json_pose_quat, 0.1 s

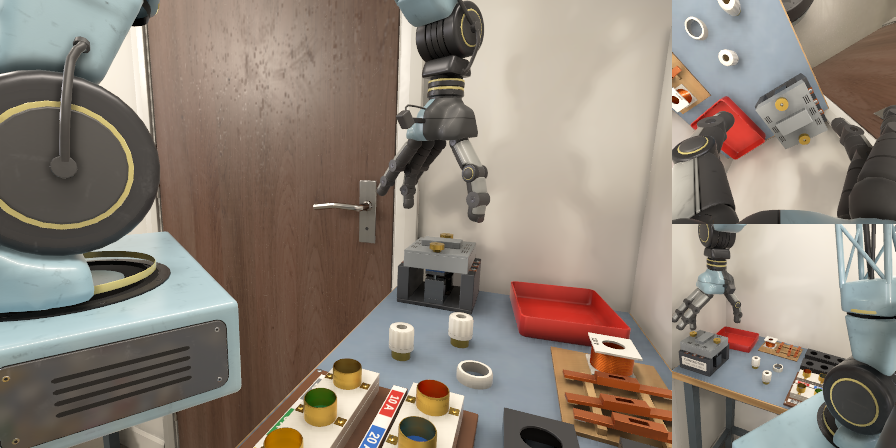R 594 59 193, 0 2 -100, 3 100 2, 136, tips 0 -81 176, 30 125 157, 0 78 179, -30 125 157. Camera 88 -397 264, 53 83 -17, 84 -54 0
{"arm": {"position": [0.594, 0.059, 0.193], "rotation": [0.000, 0.016, 1.000, 0.010], "gripper": 0.136, "thumb": [0.000, -0.081, 0.176], "index": [0.030, 0.125, 0.157], "middle": [0.000, 0.078, 0.179], "ring": [-0.030, 0.125, 0.157]}}

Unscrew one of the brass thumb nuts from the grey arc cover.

{"arm": {"position": [0.614, 0.070, 0.173], "rotation": [-0.001, -0.123, 0.992, 0.010], "gripper": 0.125, "thumb": [0.000, -0.074, 0.176], "index": [0.030, 0.124, 0.157], "middle": [0.000, 0.075, 0.178], "ring": [-0.030, 0.124, 0.157]}}
